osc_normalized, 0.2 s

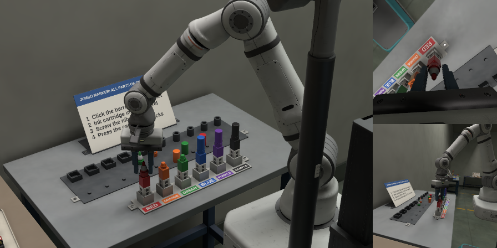R 409 299 115, 0 1 -100, 56 83 1, 30. Base. Camera -820 907 1036, 74 -45 -49, -52 -85 -1

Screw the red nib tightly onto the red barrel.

[0.000, 0.001, -0.001, 0.000, 0.003, 0.081, 0.72, 0.000, 0.000, 0.000]
